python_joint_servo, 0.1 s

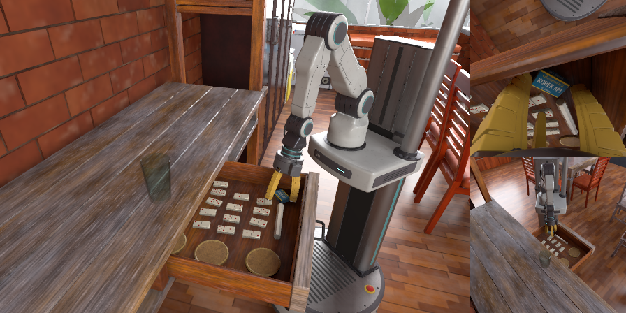R joints -11 37 137 -9 -32, 409 69 20, 26 5 -97, -66 74 -14, 73. Torso joints 541. Camera 926 692 646, -42 -75 -51, -87 49 1
arm.servo_j([-0.194, 0.642, 2.396, -0.160, -0.553])
arm.gripper.move(0.073)
torso.move(0.541)

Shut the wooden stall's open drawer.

arm.servo_j([-0.194, 0.643, 2.395, -0.159, -0.552])
arm.gripper.move(0.072)
